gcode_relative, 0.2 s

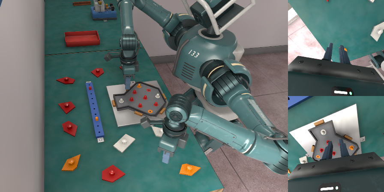R 360 -36 81, -1 0 -100, -11 -99 0, 22. L 329 386 111, 0 0 -100, -64 -77 0, 22. Base. Camera 588 813 762, -26 -72 -64, -96 28 8

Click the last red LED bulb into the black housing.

T1 G91 G1 X43.3 Y-21.9 Z-0.5 A0.1 B0.2 C-3.4 S22.4
